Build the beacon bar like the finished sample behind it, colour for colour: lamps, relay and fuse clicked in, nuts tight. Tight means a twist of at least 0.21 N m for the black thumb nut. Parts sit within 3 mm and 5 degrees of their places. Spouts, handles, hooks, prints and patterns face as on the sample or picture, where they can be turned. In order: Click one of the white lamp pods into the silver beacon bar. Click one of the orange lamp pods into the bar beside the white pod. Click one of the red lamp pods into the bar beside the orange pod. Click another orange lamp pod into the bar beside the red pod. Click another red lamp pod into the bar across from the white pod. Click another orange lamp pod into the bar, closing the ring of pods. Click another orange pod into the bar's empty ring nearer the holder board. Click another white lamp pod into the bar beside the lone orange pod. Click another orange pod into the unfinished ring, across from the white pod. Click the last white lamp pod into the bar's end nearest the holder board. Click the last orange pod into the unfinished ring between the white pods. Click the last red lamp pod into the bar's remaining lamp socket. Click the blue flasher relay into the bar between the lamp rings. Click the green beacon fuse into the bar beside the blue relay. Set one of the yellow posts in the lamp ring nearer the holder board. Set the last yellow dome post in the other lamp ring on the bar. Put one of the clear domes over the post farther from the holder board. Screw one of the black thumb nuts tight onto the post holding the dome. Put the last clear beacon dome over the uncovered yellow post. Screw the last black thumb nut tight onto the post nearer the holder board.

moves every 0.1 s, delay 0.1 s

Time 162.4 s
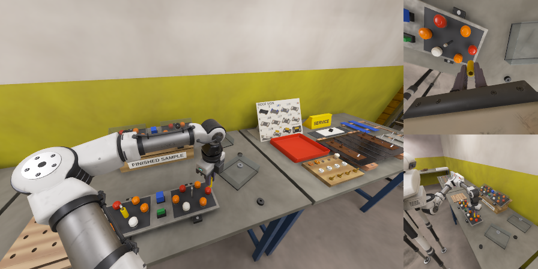C532 R510614341501600501564499577016e432556300

R460492499500491500500e481501469
R472497500500494500500e487502479
R486500500
hold
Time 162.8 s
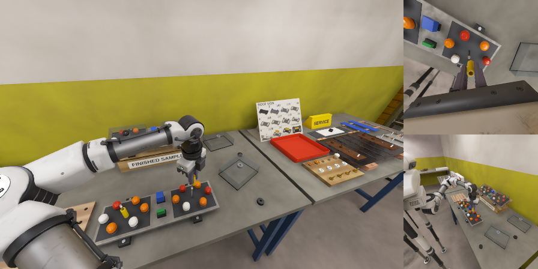C532 R495611341500600501555499584016e423556287

R499501500
hold
hold
R499506501
R498513501499500500500
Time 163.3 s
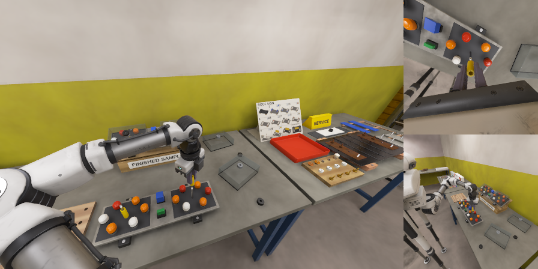C532 R495611341500600501555499584016e422556286

R498514501
R500510500
R500507500
R500506500
